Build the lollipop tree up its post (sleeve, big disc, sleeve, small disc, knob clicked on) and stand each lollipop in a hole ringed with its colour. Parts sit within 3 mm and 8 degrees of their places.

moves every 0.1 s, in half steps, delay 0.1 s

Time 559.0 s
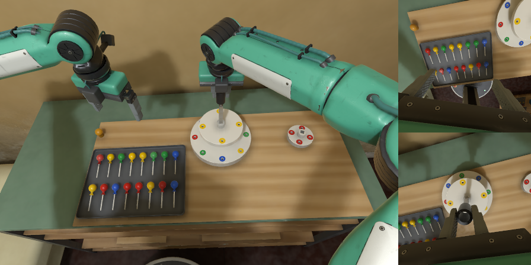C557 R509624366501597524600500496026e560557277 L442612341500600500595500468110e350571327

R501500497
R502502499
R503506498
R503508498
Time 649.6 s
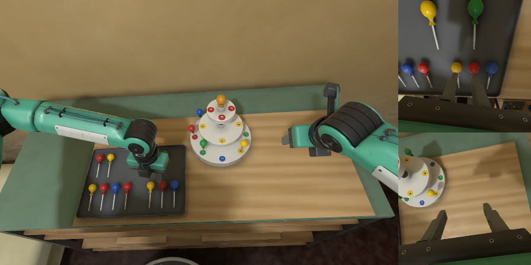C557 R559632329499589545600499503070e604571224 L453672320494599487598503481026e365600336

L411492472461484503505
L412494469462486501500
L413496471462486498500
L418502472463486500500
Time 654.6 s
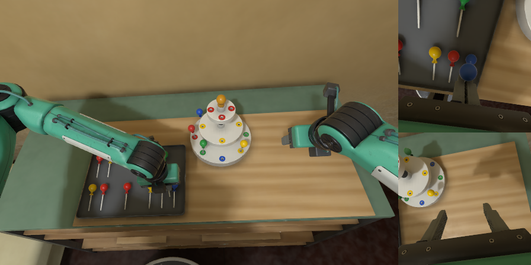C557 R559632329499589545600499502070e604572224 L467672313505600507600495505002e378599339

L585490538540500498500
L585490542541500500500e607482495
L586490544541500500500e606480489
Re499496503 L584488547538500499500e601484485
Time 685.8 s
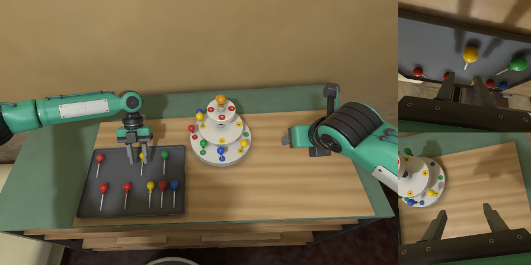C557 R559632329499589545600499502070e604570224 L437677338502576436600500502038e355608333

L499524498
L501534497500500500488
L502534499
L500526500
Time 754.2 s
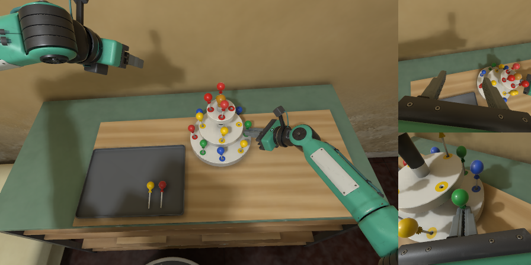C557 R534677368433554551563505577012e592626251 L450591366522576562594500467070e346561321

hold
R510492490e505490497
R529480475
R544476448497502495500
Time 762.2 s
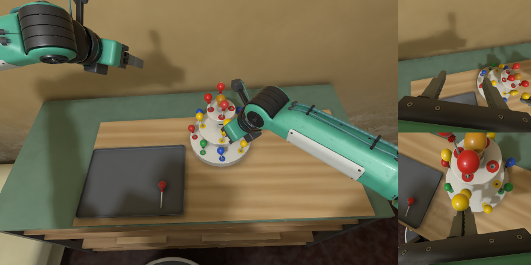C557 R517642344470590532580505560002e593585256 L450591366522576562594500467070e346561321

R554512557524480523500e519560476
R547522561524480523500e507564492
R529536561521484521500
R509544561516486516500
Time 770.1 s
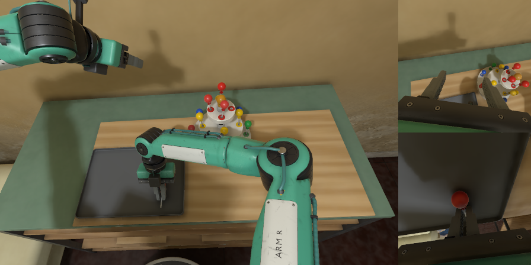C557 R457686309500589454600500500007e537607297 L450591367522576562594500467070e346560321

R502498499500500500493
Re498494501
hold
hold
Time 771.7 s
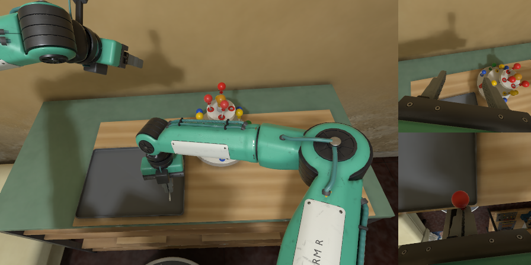C557 R467665309501596473600501509002e550588292 L450591367522576562594500467070e346561321

hold
R505498497
R505500497
hold
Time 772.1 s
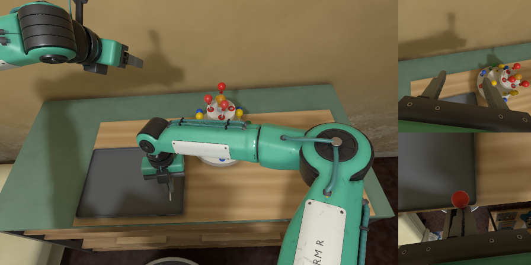C557 R468665309501596473600501509002e551588292 L450591367522576562594500467070e346561321

hold
R501498497
hold
R512488498506496503500
R526476497515494503500
R543462499524490505500
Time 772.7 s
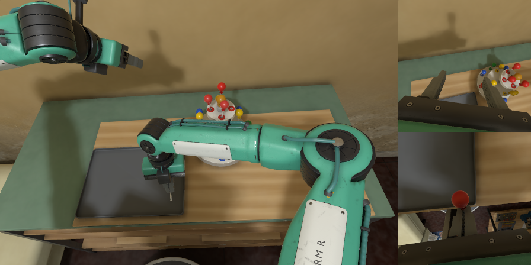C557 R469665309501597474599502510002e552588292 L450591367522576562594500467070e346561321

R555452499532486508500
R561448507535484510500
R561448512535484510500e579464440
R560450522535484510500e577472437
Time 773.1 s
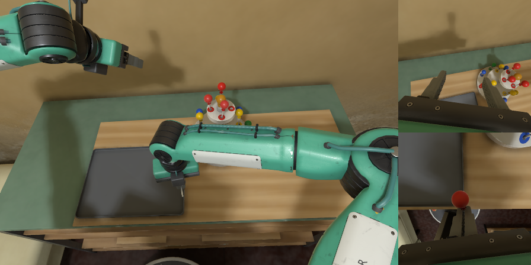C557 R479656310497600495598503519002e566580283 L450591366522576562594500467070e346561321

R559452529536484512500e579486431
R559456536535484513500e575498429
R558458543536484515500e571504426
R557460549534484516500
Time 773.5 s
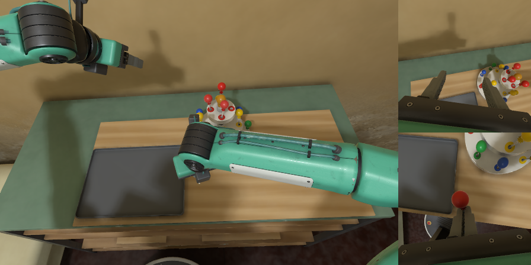C557 R491646316488597520595505532002e581576269 L450591367522576562594500467070e346561321

R554462557534482516500
R555466566532482517500
R554468573533484518500
R553468578532484521500e534538454
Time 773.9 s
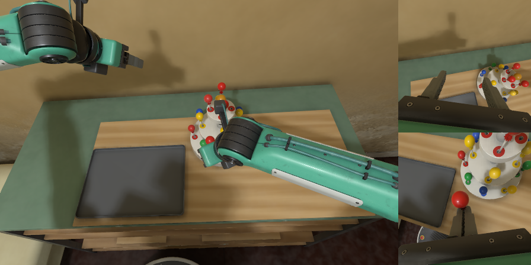C557 R503639328474588540589506545002e594580254 L450591366522576562594500467070e346561321

R551470584532482521500e524538466
R549472587531482519500e519538476
R546474587531484519500e509542491
R539478586528486521500
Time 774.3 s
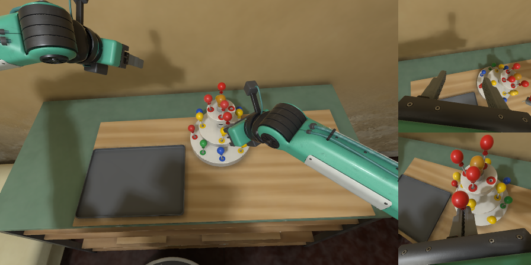C557 R514633345457573553582506557002e599588246 L450591366522576562594500467070e346561321

R526482584525486520500
R506492572519488514500
R486502558513492507500
R482504533506496503500
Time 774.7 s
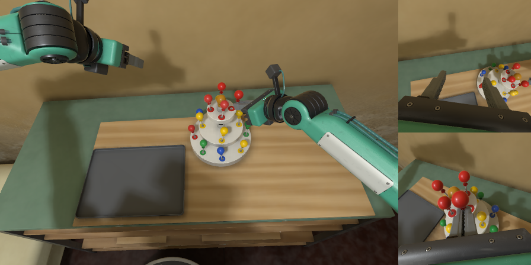C557 R521629362443557559575506566002e598598249 L450591367522576562594500467070e346561321

R490502510
hold
R500496496
hold
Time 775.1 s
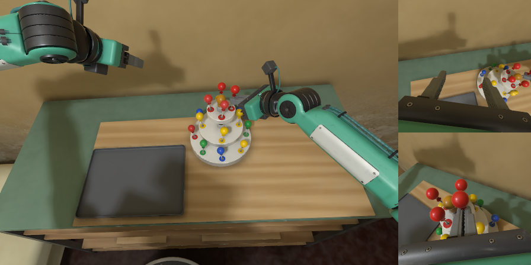C557 R518630367441554560573505568002e596601252 L450591366522576562594500467070e346561321

hold
R497498499
R495498498
hold
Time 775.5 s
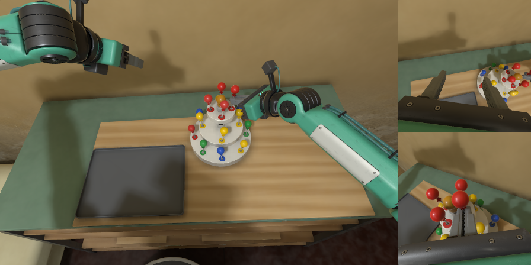C557 R518630367441554560573505568002e596601252 L450591367522576562594500467070e346561321

hold
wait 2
R500502496
R502506495502500499500e500500500
R502510495
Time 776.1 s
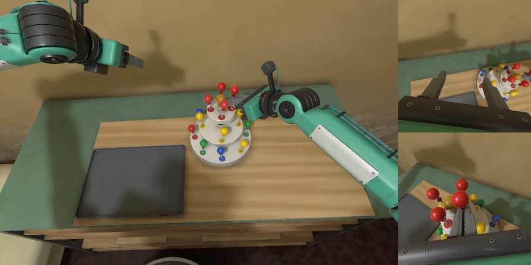C557 R518631366441554560573505568002e596601253 L450591367522576562594500467070e346561321

R501510497
R499510498
R499510498
R498510497
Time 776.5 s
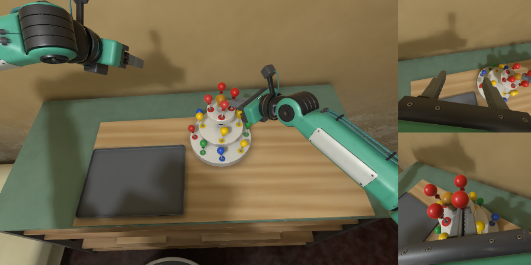C557 R518633366441554560573504568002e596601252 L450591366522576562594500467070e346560321

R498510497
R499508498
R499508498
R499504498
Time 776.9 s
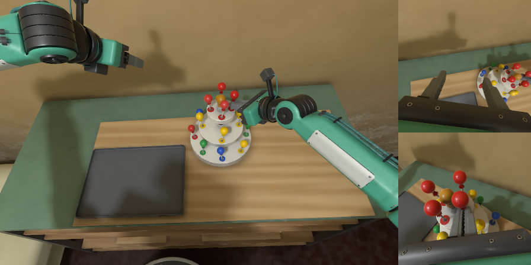C557 R518636366441554560573504568002e596603252 L450591366522576562594500467070e346560321

hold
hold
R499498498500500500512
hold
hold
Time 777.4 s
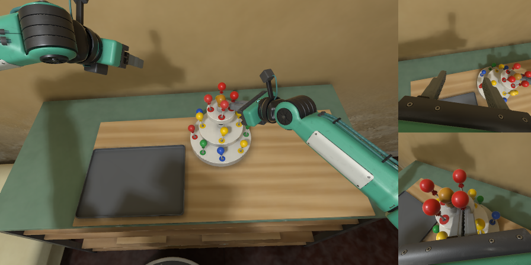C557 R518636366441554560573504568003e596603252 L450591366522576562594500467070e346560321

hold
R505494493
R520484475
R540474453500502500518 L501500497500502500500
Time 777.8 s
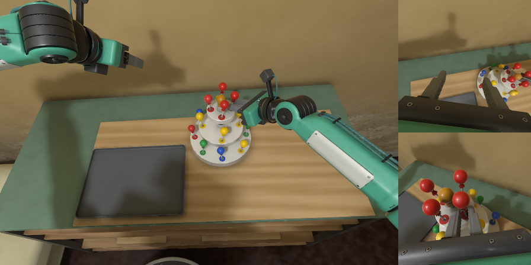C557 R518636366441554560573505568014e596603252 L450591367522576562594500467070e346560321

R557466430502504499500e539480426 L511508496502512499500
R567462415503506496528 L521520497502522499490
R570462411504508495500 L531532499502532499500
R567464415504508495517 L537538500503536498486
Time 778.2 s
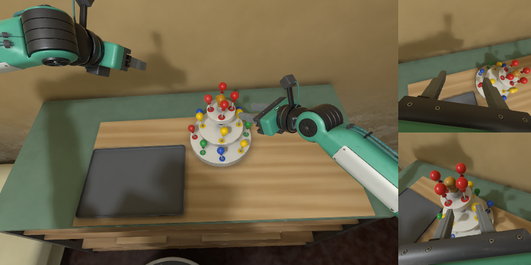C557 R529630353444554562575503566053e604599237 L452593366527575560591500459069e345563322

R556472428503506496500 L538540499503538498500
R541480445503506496500 L538540499503540498494
R520488470 L537540500503540496500e499532510
L536540498503540496494e500528509
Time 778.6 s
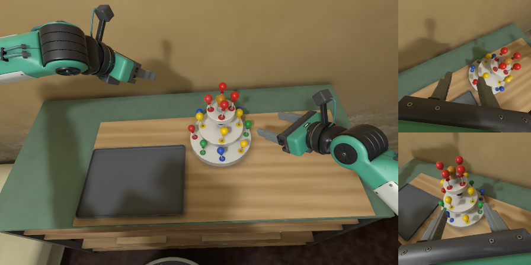C557 R541624338449554567579499561070e609598218 L460601366543574552577500436049e345570324

R497498499 L536540498503540496500
L537542498503540496494
L537540496503540496500
L536538494503540496494
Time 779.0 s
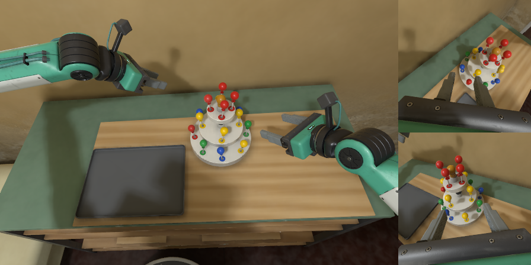C557 R542624337449554567579499561070e609598216 L468610367558572539556500417037e345576326

L536538494503540496500
L536538494500540496495
L537540496500540496500
L537540496502538495494
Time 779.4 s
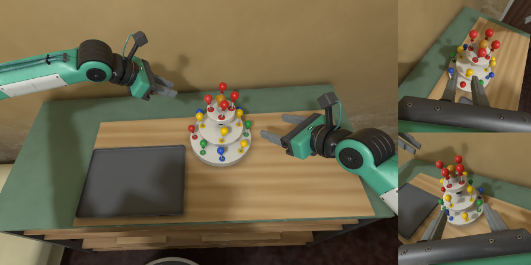C557 R542624337449554567579499561070e609598216 L476618366568570521530500405026e348584329

L543540495503534496500e545538523
L549538493501530497500e552534524
L553532496502522499500e557530524
L546526497500512500500e548522517
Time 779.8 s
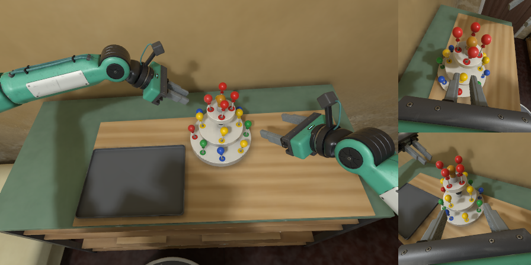C557 R542624337449554567579499561070e609597216 L485627365573568504505500400020e356592333

Re499502507 L529512498
hold
L497494499502500499500
hold
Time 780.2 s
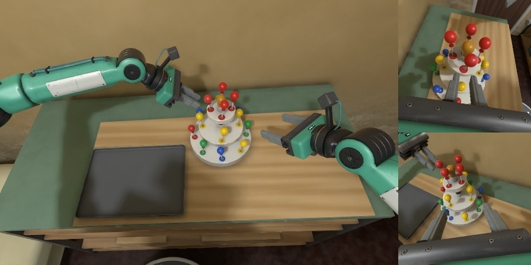C557 R542624337449554567579499561070e609597216 L492630365573568500500500400020e363594336

hold
L499498498
hold
L496498497
hold
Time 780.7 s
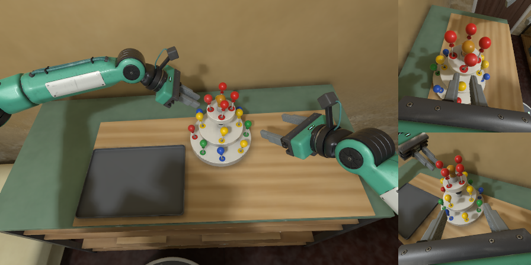C557 R542624337449554567579499561070e609597216 L492631365573568500500500400020e363594336

hold
hold
hold
L502500499
L506502499
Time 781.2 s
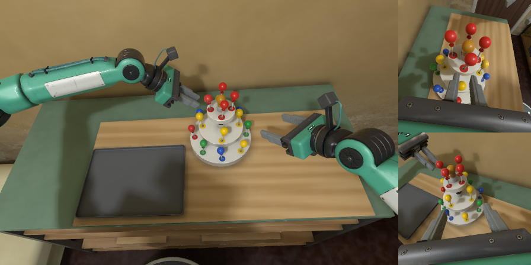C557 R542624337449554567579499561070e609597216 L492631365573568500500500400020e362594336

L508504498
L508504498
L508504498
L508504498
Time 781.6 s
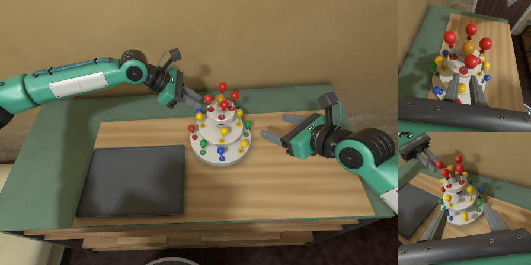C557 R542624337449554567579499561070e609597216 L494632365573568500500500400020e364595336

L508504498
L508504498
L509504500
L509504500
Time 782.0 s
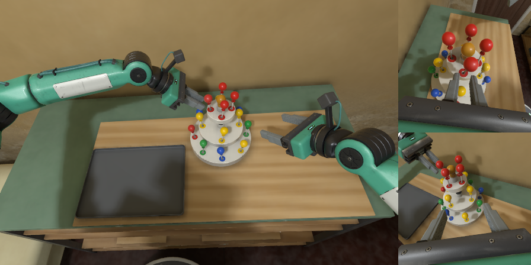C557 R542624337449554567579499561070e609597216 L496633365573568500500500400020e366595337

L507502501
L506502499
L508504498
L508504498
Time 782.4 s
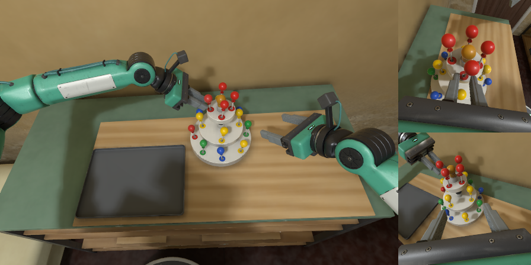C557 R542624337449554567579499561070e609597216 L498634365573568500500500400020e368596337

L508504498
L508504498
L508504498
L506504499
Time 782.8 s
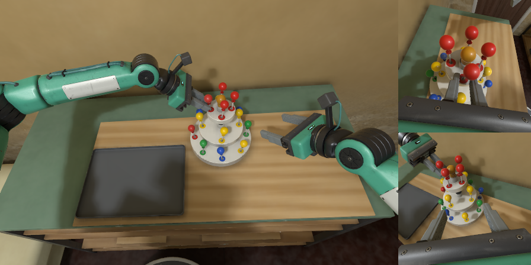C557 R542624337449554567579499561070e609597216 L500635365573568500500500400020e370597338

hold
hold
L499498498499500498487
hold
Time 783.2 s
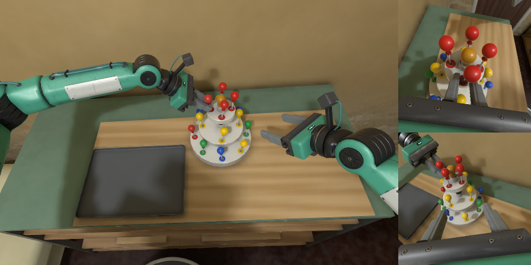C557 R542624337449554567579499561070e609597216 L501636365573568500500500400020e371597338

hold
hold
hold
hold
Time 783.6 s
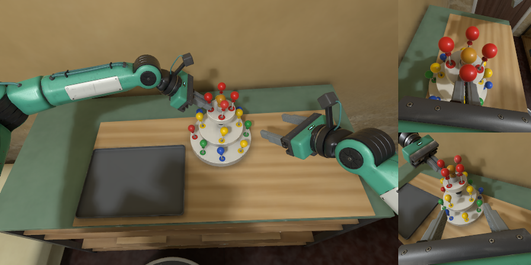C557 R542624337449554567579499561070e609597216 L501636365574568500500500400004e371597338

L496498497500500500511
hold
hold
hold
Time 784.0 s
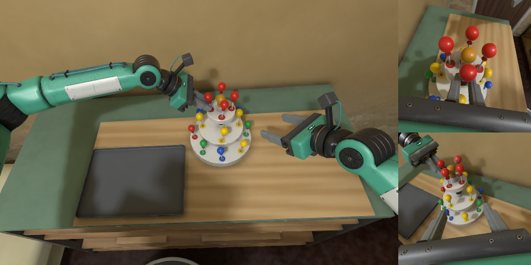C557 R542624337449554567579499561070e609597216 L501636365574568500500500400015e371597338

L495494498
L477484499
L456474495503500501511
L436468479e440482483
L426466461500500500519e430478477
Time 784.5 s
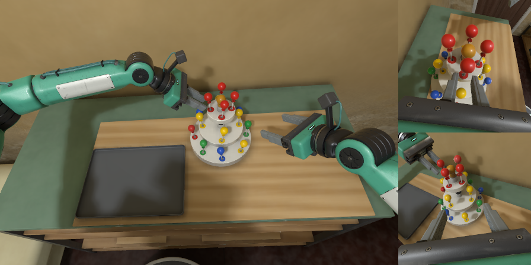C557 R542624337449554567579499561070e609597216 L495633365573568500500501400026e367596337

L424468446
L429472434500500500517
L433474429
L438478434500500500509
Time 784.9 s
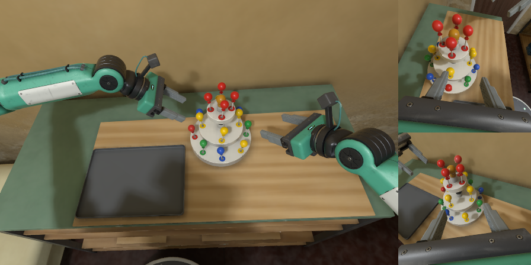C557 R542624337449554567579499561070e609597216 L480627353573568501500501400061e351592331

L448482444e447490470
L462486460
L481494478
L495498491
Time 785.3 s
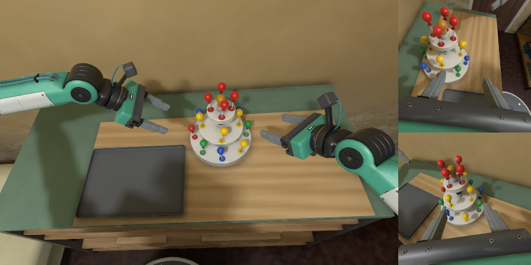C557 R542624337449554567579499561070e609597216 L470624344573568501501501400070e339590325

hold
L499498498
hold
hold
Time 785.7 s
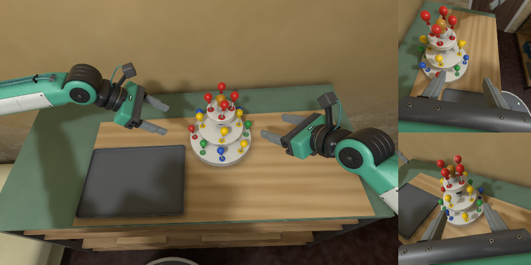C557 R542624337449554567579499561070e609597216 L470624343573568501500501400070e338590324

hold
hold
hold
hold
